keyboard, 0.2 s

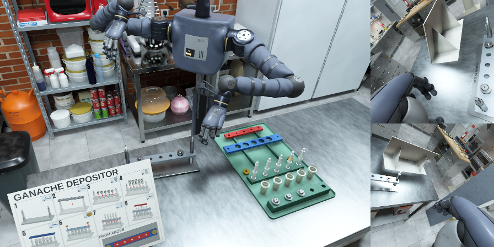R -286 511 1201, 0 100 0, -40 0 -92, 96, tips 15 -12 123, 21 106 124, 4 106 125, -13 107 122, -28 104 102. L 107 707 843, 0 100 -1, 49 1 87, 41, tips 15 -19 124, 24 -75 125, 6 -75 125, -10 -40 66, -21 -40 58. Base. Camera 914, 1 60 80, 100 -2 0

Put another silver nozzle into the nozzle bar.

L> d44 f5 s17 q1 x1
